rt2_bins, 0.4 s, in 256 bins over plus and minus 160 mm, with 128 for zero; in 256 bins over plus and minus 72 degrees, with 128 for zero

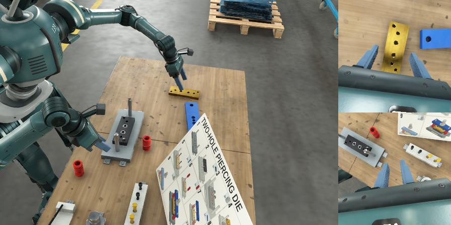R 485 -231 214, 31 44 -84, 82 -58 0, 26. L 533 380 63, 42 7 -90, 16 -99 0, 74. Base. Camera 876 -784 925, -24 71 -66, 93 37 6

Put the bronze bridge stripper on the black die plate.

0 128 128 128 128 128 128 194 130 127 120 128 128 128 83 128 128 128
